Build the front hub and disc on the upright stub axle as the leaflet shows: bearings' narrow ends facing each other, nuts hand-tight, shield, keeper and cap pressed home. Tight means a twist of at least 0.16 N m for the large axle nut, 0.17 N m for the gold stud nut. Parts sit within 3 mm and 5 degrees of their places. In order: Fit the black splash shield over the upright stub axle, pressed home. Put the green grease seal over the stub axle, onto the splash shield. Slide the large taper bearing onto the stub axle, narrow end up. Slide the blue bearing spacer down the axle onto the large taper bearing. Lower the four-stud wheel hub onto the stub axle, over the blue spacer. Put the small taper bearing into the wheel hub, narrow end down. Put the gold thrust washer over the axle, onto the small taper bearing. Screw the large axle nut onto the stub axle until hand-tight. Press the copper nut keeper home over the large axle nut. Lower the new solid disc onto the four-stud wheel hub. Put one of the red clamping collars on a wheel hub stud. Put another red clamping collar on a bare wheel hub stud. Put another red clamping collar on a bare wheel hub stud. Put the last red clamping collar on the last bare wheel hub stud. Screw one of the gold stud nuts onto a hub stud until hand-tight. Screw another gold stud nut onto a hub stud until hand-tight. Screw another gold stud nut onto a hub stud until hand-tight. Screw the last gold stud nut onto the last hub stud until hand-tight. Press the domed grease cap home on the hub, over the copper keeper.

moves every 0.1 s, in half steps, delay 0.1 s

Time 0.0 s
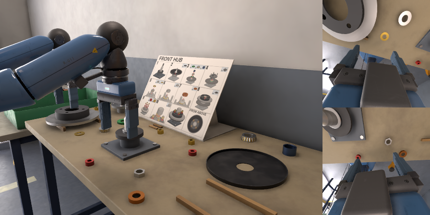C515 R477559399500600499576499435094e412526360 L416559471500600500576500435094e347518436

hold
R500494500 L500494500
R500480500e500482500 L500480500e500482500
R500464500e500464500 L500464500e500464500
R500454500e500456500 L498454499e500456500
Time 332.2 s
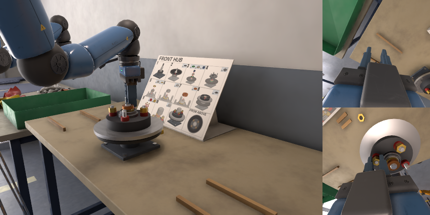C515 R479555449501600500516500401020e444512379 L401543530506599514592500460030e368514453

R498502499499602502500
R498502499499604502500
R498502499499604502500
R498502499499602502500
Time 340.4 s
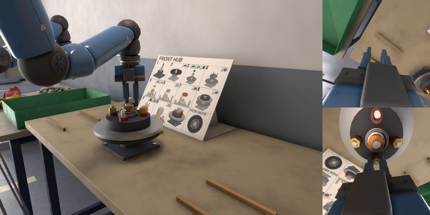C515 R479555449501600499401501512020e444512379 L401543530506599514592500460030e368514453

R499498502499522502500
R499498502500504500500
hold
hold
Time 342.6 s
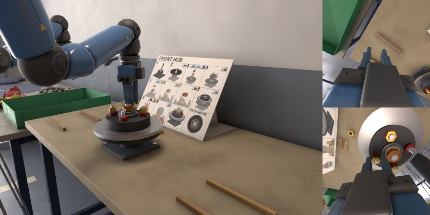C515 R479554449501600500495500400030e444512379 L401543530506599514592500460030e368514453

R500500500500394500500
R500500500500394500500
R500500500500394500500
R500498500500396500500
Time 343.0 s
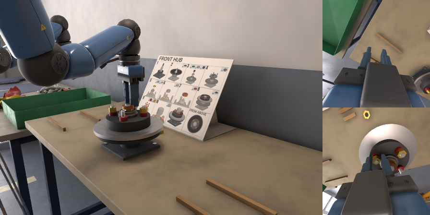C515 R479554449501600500569499428030e444512379 L401543530506599514592500460030e368514453

R500498500502396501500
R500500500502394501500
R501500498500394500500
R501500498500396500500
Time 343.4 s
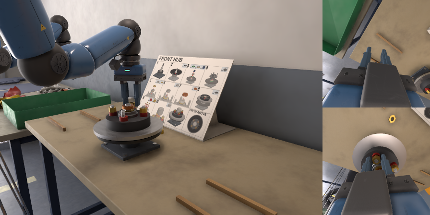C515 R479554449500600500600500490030e445512379 L401543530506599514592500460030e368514453

R500500500500396500500
R498500499500394500500
R498498499500394500500
R500498500500396500500
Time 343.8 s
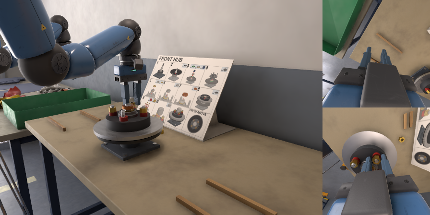C515 R479554449500600499576501565030e445512379 L401543530506599514592500460030e368514453

R500500500500396500500
R500500500502394501500
R500500500502394501500
R501500498501402498500
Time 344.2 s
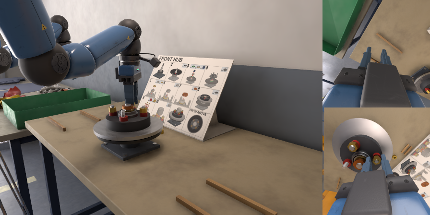C515 R479554449500600499496501600030e445512379 L401543530506599514592500460030e368514453

R498500499501440498500
R498498499500480500500
R500498500
R500500500500500500470
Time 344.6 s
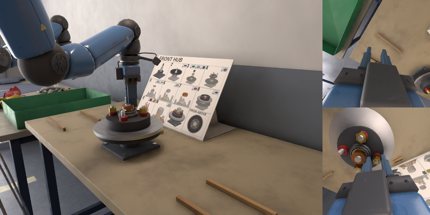C515 R479554449500600499469501595030e445512379 L401543530506599514592500460030e368514453

R500500500
hold
hold
hold
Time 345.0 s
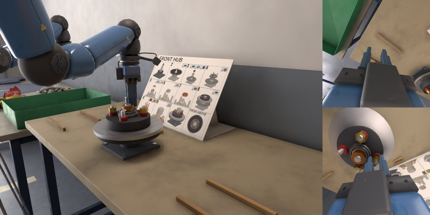C515 R479554449500600499469501595020e445512379 L401543530506599514592500460030e368514453

hold
R501500498500544500500
R501500498500590500500
R501498498500604500500
R501498498500606500500
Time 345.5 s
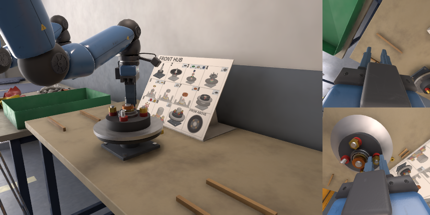C515 R479554449500600500512500599020e445512379 L401543530506599514592500460030e368514453

R501498498500606500500
R501498498498606499500
R501498498498606499500
R499498497500606500500
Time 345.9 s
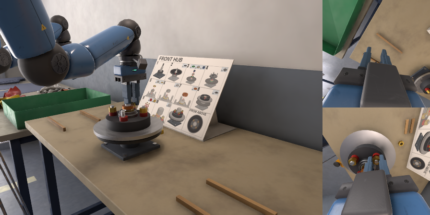C515 R479554449500600500586500552020e445512379 L401543530506599514592500460030e368514453

R499498497500606500500
R499498497497606501500
R499498497497604501500
R499498497500604500500
